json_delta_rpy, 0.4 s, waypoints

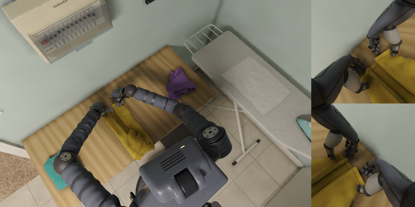R 642 -75 17, -9 11 -99, 94 33 -5, 40, tips 15 19 125, 21 74 125, 4 74 125, -13 75 122, -28 77 109. L 643 33 17, -10 -11 -99, -94 35 5, 40, tips 15 -19 124, 21 -75 125, 4 -74 125, -12 -75 122, -27 -76 110. Base. Camera 83 70 1266, 30 -24 -92, -63 -78 0

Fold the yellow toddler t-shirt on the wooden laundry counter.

{"right": {"position": {"x": -4.3, "y": -0.5, "z": -3.7}, "rotation": {"roll": 0.0, "pitch": 0.3, "yaw": 0.0}, "grip": 0.29, "thumb": {"thumb_x": 0.0, "thumb_y": 7.4, "thumb_z": 0.0}, "index": {"index_x": 0.0, "index_y": -7.3, "index_z": 0.0}, "middle": {"middle_x": 0.1, "middle_y": -5.8, "middle_z": 0.0}, "ring": {"ring_x": 0.0, "ring_y": -7.8, "ring_z": 0.0}, "little": {"little_x": -0.1, "little_y": -7.4, "little_z": 0.0}}, "left": {"position": {"x": -4.7, "y": -0.1, "z": -3.4}, "rotation": {"roll": 0.0, "pitch": 0.2, "yaw": 0.0}, "grip": 0.31, "thumb": {"thumb_x": 0.0, "thumb_y": -6.4, "thumb_z": 0.0}, "index": {"index_x": 0.0, "index_y": 5.9, "index_z": 0.0}, "middle": {"middle_x": 0.0, "middle_y": 5.6, "middle_z": 0.8}, "ring": {"ring_x": 0.0, "ring_y": 8.8, "ring_z": 0.0}, "little": {"little_x": 0.0, "little_y": 4.8, "little_z": 0.0}}}
